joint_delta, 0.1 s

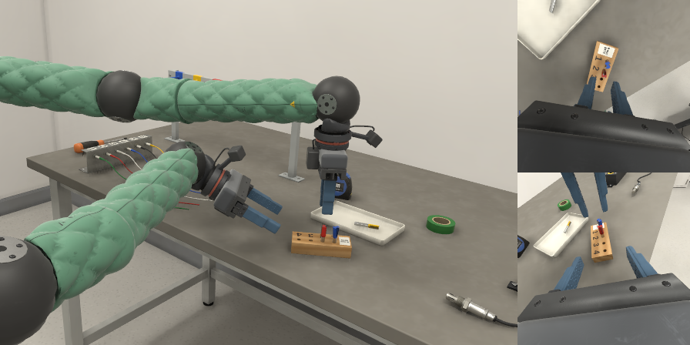R joints 76 42 -86 110 -164 84 88, 898 -191 71, 85 -25 -47, -28 -96 0, 78. L joints 84 -12 -64 34 -117 98 29, 996 -218 107, 2 0 -100, -22 -98 0, 28. Torso joints 597. Camera 655 -1084 509, 21 91 -35, 98 -21 5

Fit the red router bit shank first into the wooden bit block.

R523490446479500479538500 L489501496501496490500500 T501
